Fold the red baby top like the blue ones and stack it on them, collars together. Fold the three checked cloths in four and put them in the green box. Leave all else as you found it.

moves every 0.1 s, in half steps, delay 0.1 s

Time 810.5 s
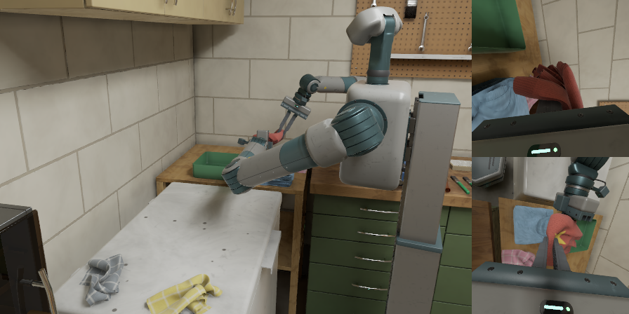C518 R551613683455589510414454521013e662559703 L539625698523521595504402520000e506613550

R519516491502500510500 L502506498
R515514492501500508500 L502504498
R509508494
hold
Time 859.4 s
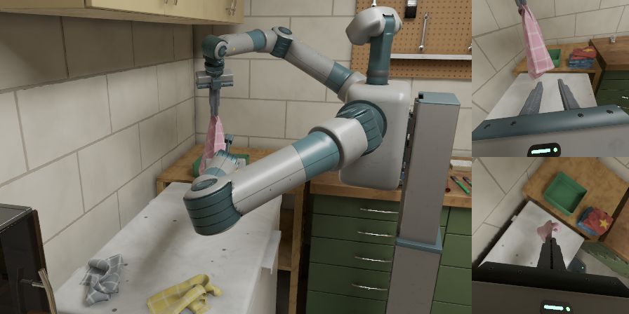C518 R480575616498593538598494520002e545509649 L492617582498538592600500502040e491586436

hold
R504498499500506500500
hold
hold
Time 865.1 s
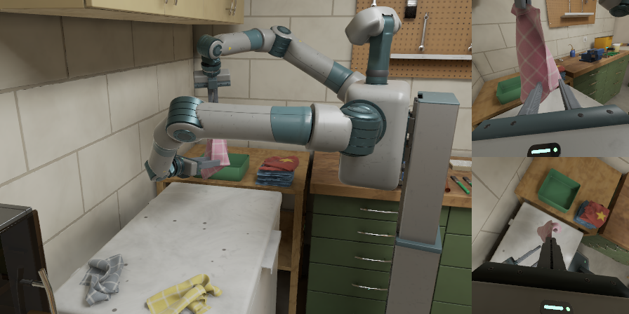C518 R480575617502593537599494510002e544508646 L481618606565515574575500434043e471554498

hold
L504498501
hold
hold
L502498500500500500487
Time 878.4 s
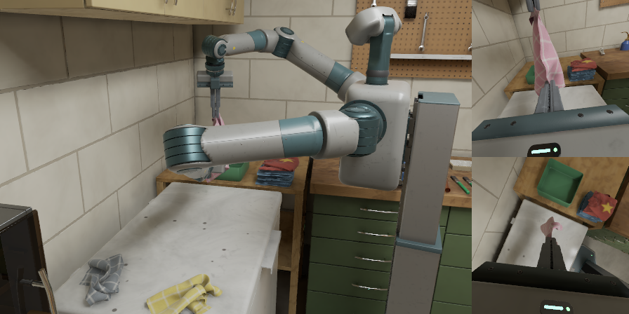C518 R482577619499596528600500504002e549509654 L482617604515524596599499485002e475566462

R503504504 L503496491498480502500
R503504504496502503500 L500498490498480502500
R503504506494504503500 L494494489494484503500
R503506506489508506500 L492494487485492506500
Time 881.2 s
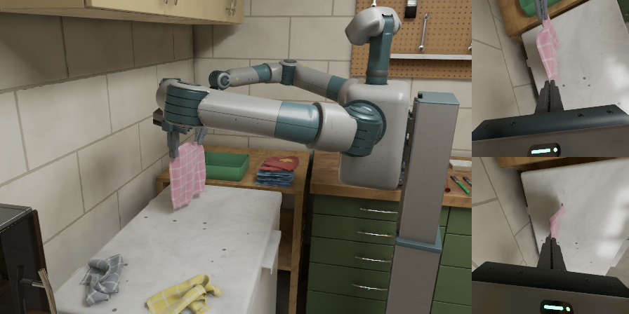C518 R463607626467592476588520457002e560541683 L445607586493594534591520464002e473541481

hold
hold
hold
R502498498
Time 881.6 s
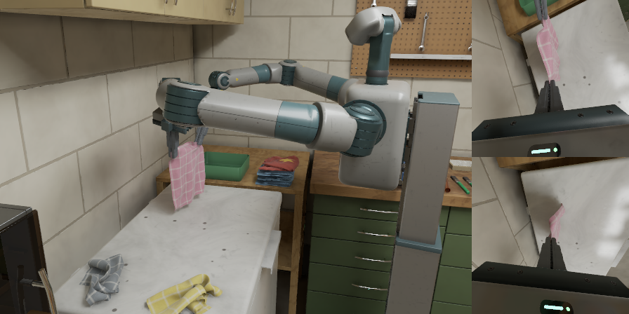C518 R463607626467591476588520457002e560541683 L445607586493594533591520463002e473541481

hold
R501498496
hold
hold
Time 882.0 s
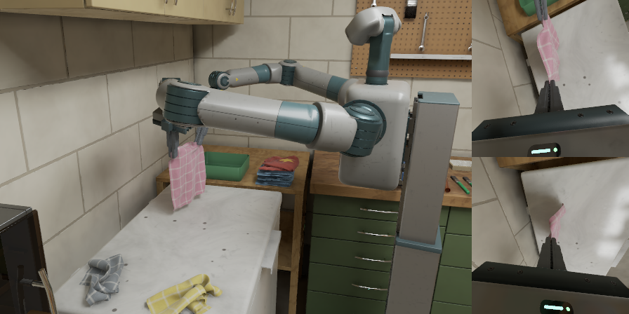C518 R463607626467592476588520457002e560541683 L445607586493594533591520463002e473541481

hold
hold
R500508500 L500508500
R498518502502500500500 L498520500502500500500
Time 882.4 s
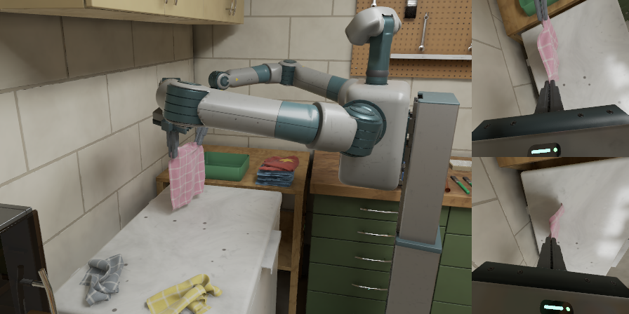C518 R463607626467592476588520457002e560541683 L445607586493594533591520463002e473541481

R496534503504500499500 L496536501504500499500
R496542503506502499500 L496544501e496526501
R502548500506502499500 L502550498504500499500
R511548494506502501500e491512495 L512548496504500501500
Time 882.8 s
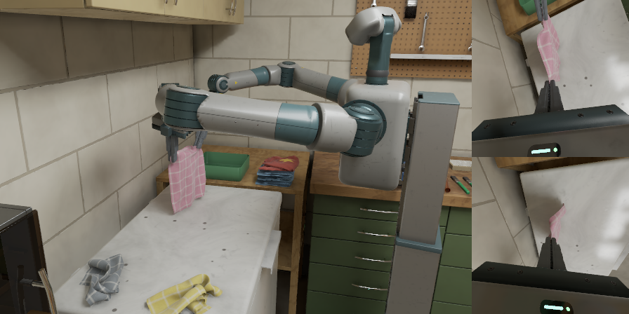C518 R462612627468592478588520457002e558543682 L444612586493594535591520463002e473544481

R529544489505500503500 L528544487505500503500
R544540481505500505500 L544540481505498505500
R559536477503500506500 L557538475503498506500
R564536472503502506500 L563536474503498506500
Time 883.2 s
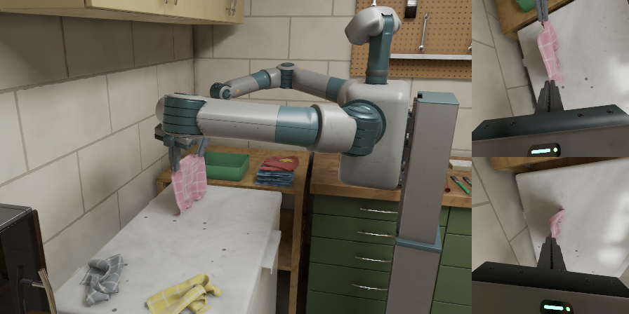C518 R465620625467592481588523457002e559544683 L447620585492593537591522464002e473547477

R563538474501502504500 L563536474503500506500
R557540475501500504500 L559540477
R553542477 L553542477503500504500
R551544478500500502500 L551544478e502520486
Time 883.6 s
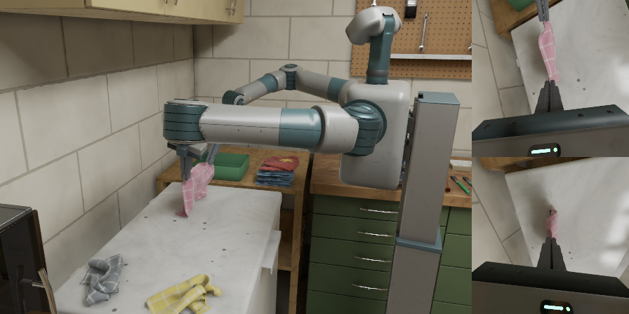C518 R475627621463591482586526457002e563546686 L457627580488592539590526465002e474550471

R551546476501500504500e512572514 L551544478500500502500
R549544476e521630519 L551542480501500504500e501514496
R549546478503500504500e529674518 L550544480e500526488
R548544482503502504500e533678507 L550542480503500504500e504530487
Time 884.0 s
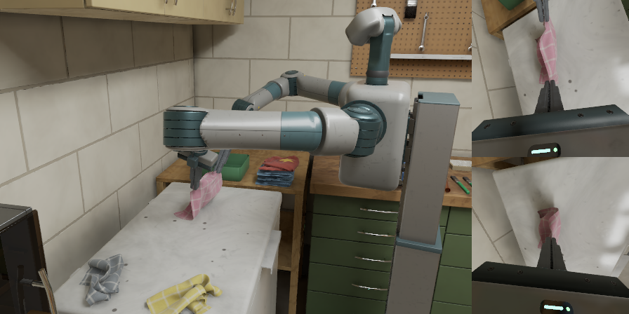C518 R483635616462591483586528458002e566557689 L466635577487591539590528466002e474553468

R548544482e534658497 L549544478e504536485
R550544480501502504500e535636490 L551542478
R549542478e534618486 L553542477500500502500
R551542478e534602486 L551540478
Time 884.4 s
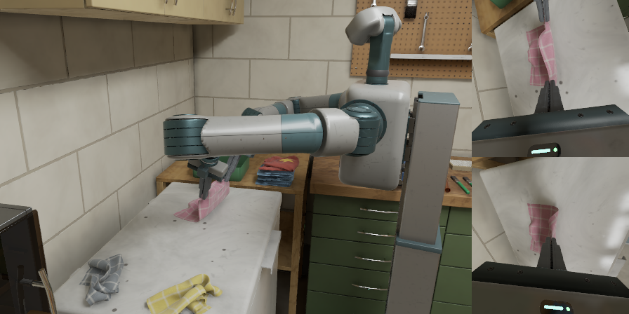C518 R491642613461590484585530457002e571584690 L473642573485590540589530466002e474558465

R548538480e530588483 L549538478
R544534481e528574483 L544534481
R536526482e522560484 L538528484
R528520485e516546485 L528520487
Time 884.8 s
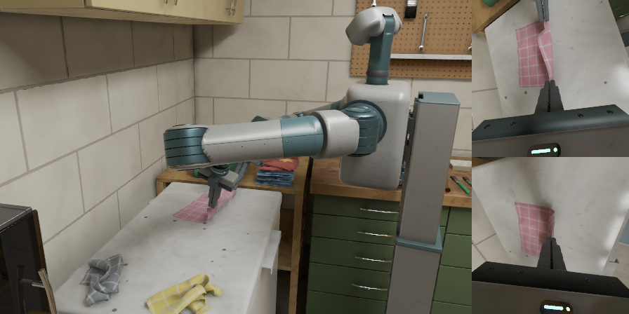C518 R499649610460590484585530457002e577600688 L482649570484590540589530466002e475563463

R519512491 L519510493
R510504496 L510504496
hold
hold
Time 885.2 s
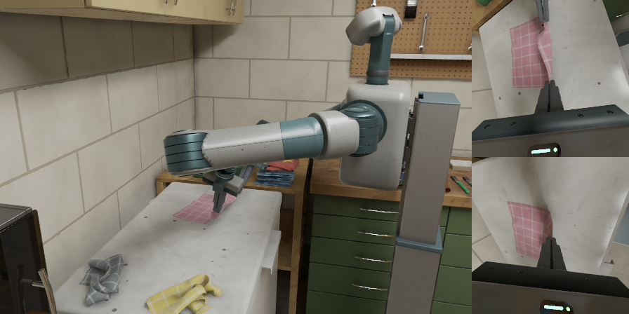C518 R503652608460590484585530457002e580605686 L485652568484590540589530466002e475566463

hold
R497496505500500498500e495502495 L496494503497500496500
R491494509499500494500e493506493 L488490504495500495500
R484492517498500488500e486508486 L477484510492502489500
R477490522497498482500e478498487 L468482513490502485500
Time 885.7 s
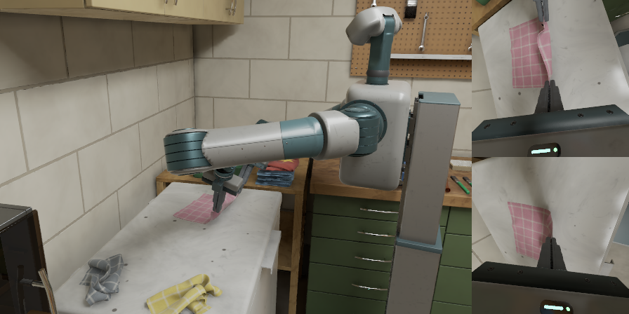C518 R502652609461591484586529457002e579606686 L484651569486591539589529466002e475565464

R472490527497498478500 L458480517487502482500
R466490530496498474500 L454482519485504480500
R462494530494498475500 L451488522486504478500
R460496531492496475500 L449494522488504476500
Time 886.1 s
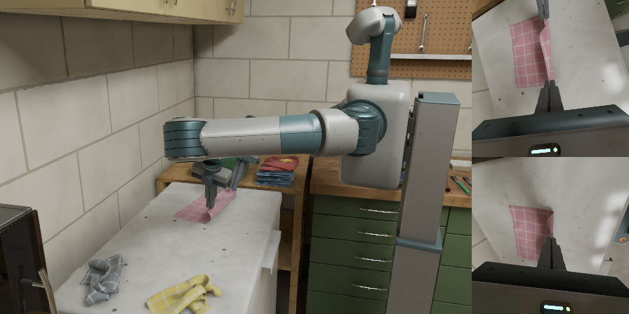C518 R497650613472594481589518458002e575604684 L478649571495594532591517463002e474559469

R458500529490496475500 L449498524490504475500
R456500529490496477500 L449498524490504475500
R456502527492498477500 L449500524488504478500
R458504527492498477500e443470471 L451504522488502478500
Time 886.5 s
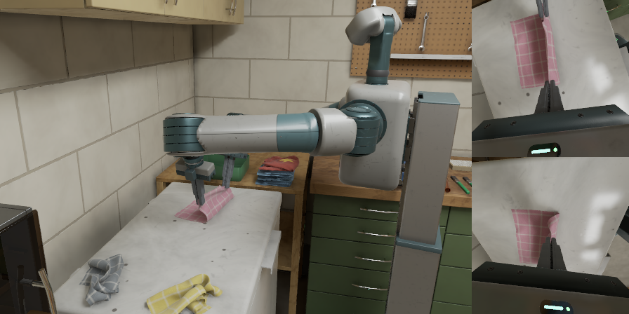C518 R490650618487596475591501459002e568601681 L469648575510596526592501460002e472559477

R459510525496498474500e440470465 L451510522487502480500
R462516526498496476500e437474457 L452518520485502482500
R463524524500496476500e435482447 L454526519483504482500
R463528522500496476500 L458532519483504484500
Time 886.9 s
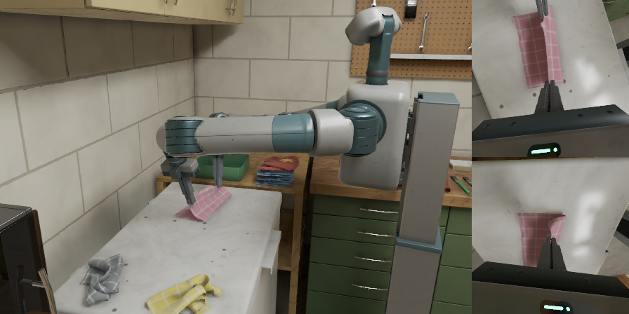C518 R482652622502596471591486461002e559597676 L460650580523595518590486459002e471563489

R469532521500496476500 L462538516481504485500
R473534518501496478500 L466540515483504484500
R478534516501498480500 L471540511484504486500
R482534513501498482500 L477538510486502488500
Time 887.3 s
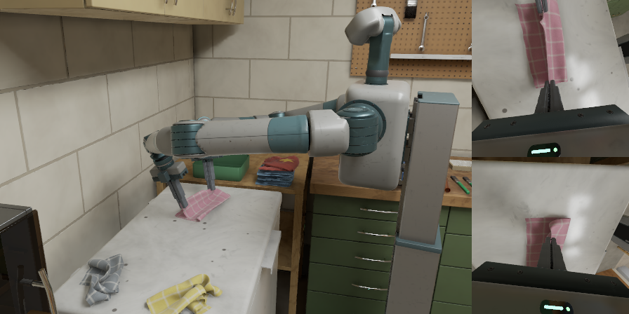C518 R476657626516594469589473464002e549594666 L453656583534594508587472458002e473570506

R487528510502498486500 L485532504489502492500
R493522507502498489500 L490524504493502493500
L496514499
R503506504 L500506498498500500500
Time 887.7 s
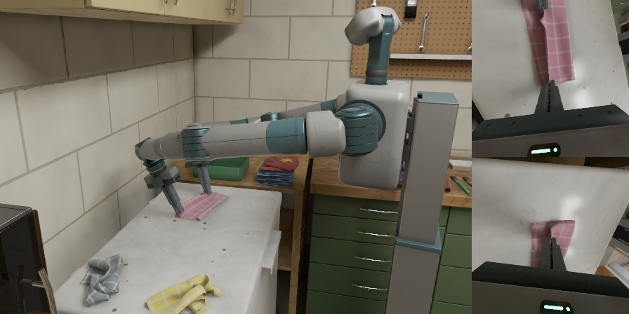C518 R473662627525591468586464465002e541593657 L450663585541591501584463459002e477577522

hold
hold
hold
hold
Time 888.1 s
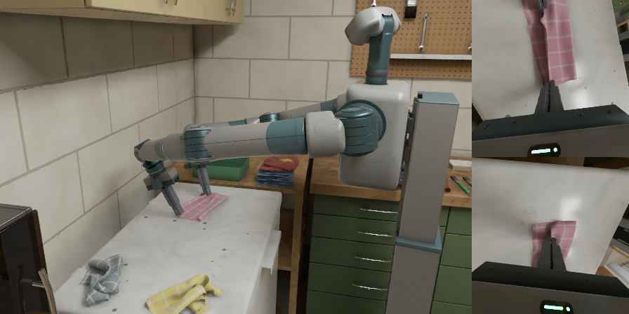C518 R472663627526591469586463465002e540593655 L449664585541591501583463460002e478578524

L501496496
R504498501504498499510 L502496498498500502506
R504498501504498499506 L501494496499500504500
R504496499504498501504 L502496498501500504505
R502498500504500501500 L502496498501500504500
R500498500505500503506 L502496500501500504504
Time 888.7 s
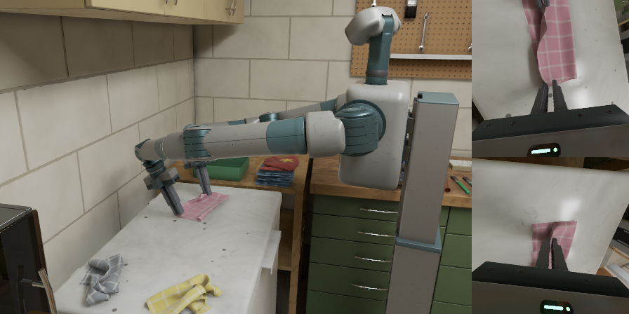C518 R473663628527592470586464465009e540593655 L449663585540592500584464460011e477577523

R498498500 L500496502501500506500
R498496500505500503505 L500496502501500506505
R496496503505500503500 L498496500501500506500
R494498503505500505500 L496496501499500508500
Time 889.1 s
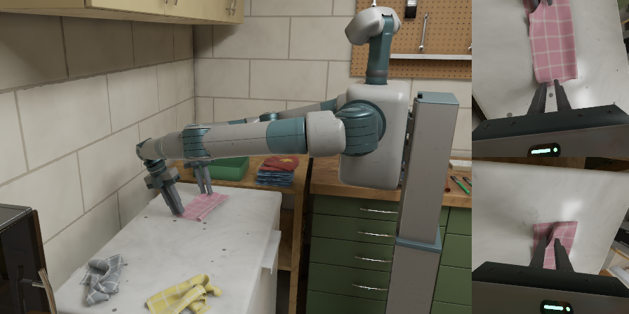C518 R472663628525593472587466464020e540593655 L448663585537593501585466460020e477576521

R490498504507500507500 L494498501500500510500
R487500506510500511500 L490500504500500514500
R481500509512500512500 L489500506502500516500
R478502512512500514500 L483500507503500518500
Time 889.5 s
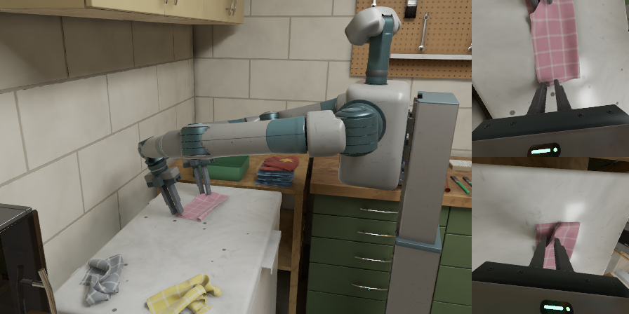C518 R470663629522595476588470463020e540592656 L447663585532595501587471460020e476574520

R474502512512500514500 L481500509503500520500
R474502514512500514500 L479500509503500520500
R470500515512500514500 L479498509501500520500
R468496515512500514500 L477496508501500520500
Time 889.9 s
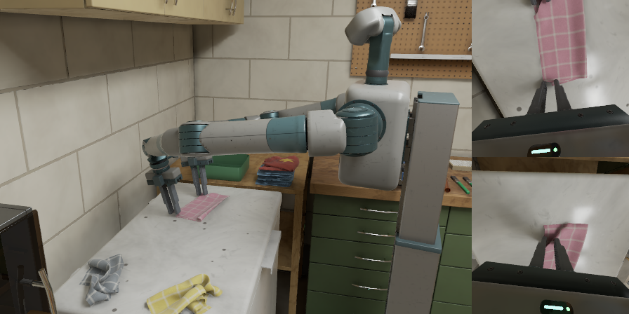C518 R466664631514597483590480461020e540591657 L444664587522598502589481459020e475572518

R468496515513500516500 L477496508501500520500e500484510
R470494515515500516503 L477494506501498520503
R478492516513498516500 L481490505501496520500
R486488516512496514504 L486486502501494518500
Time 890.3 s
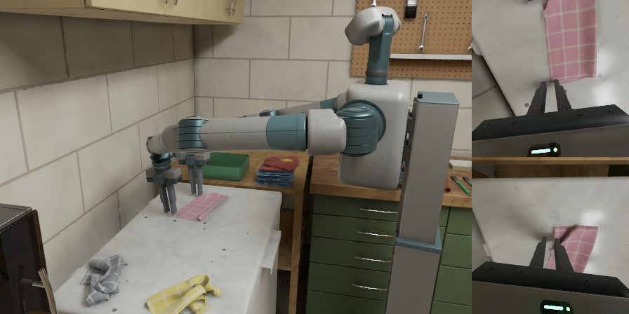C518 R460664634506599490591491460020e540590657 L439664589511599503591491459023e475569517

R496476515508492515500 L488476498501492516500
R501466516508490513506 L489464496501490516503
R502456516506488513500 L493456493501490516500
R502452516506488513500 L495454493499488516500
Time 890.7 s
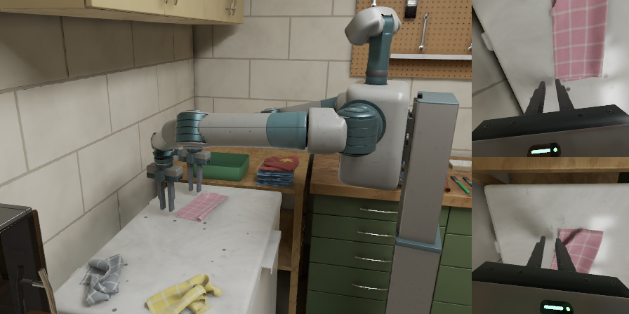C518 R458661636498600497593501464026e542589661 L436660589500600503593501463026e474564515

R504454514504484510500 L498458490500480510500
R504460514501480506500 L501464492501472504500
R506464513500476502500 L503468491502466500500
R508464515500474502503 L503470491502464500503
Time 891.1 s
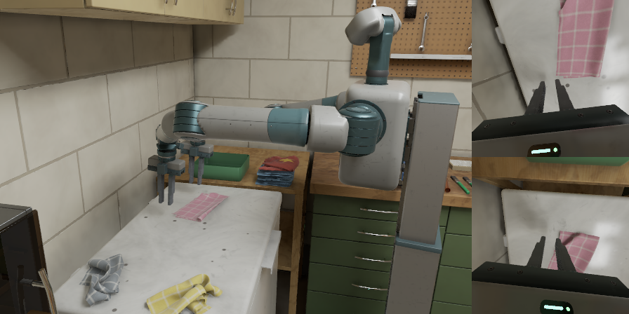C518 R458654639492600499596507472026e545586666 L436653588493600503596507473026e473557512

R512462514502472502500 L503470491502464500500
R514464514502472502500 L505472491502464500500
R518464511502474500500 L505470491504464499500
R518466513500474500500 L507472491504464497500
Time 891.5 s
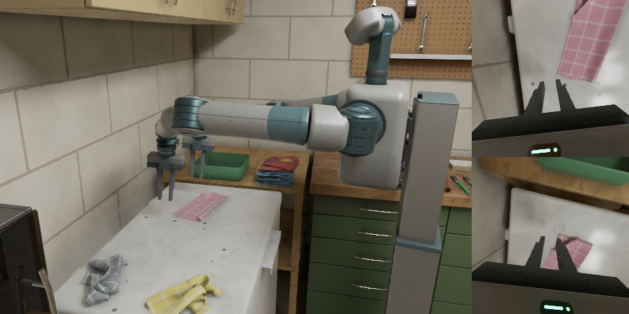C518 R459648642491600498599509488029e547582670 L436649586493600502600507494029e473554510

R520464511500474500500 L508472489504464497500
R522466513500474502504 L508474489502464498504
R526466512500474502500 L508474489502464500500
R528468512500474502500 L511474490502464500500
